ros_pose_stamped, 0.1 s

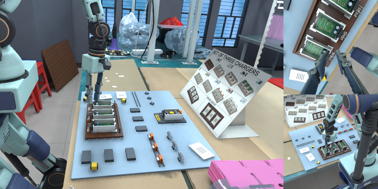R 310 125 85, -9 1 -100, -75 -66 6, 30. Base. Camera 290 -722 489, 24 88 -41, 97 -23 8
pose: {position: {x: 0.3097, y: 0.1249, z: 0.0846}, orientation: {x: 0.911, y: -0.411, z: -0.041, w: 0.016}}
gripper: {position: 0.0303}
base: {forward: 0.0000, left: 0.0000, turn_left: 0.000}

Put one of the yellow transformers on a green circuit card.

pose: {position: {x: 0.3037, y: 0.1483, z: 0.0846}, orientation: {x: 0.968, y: -0.250, z: -0.035, w: 0.005}}
base: {forward: 0.0000, left: -0.0001, turn_left: 0.000}
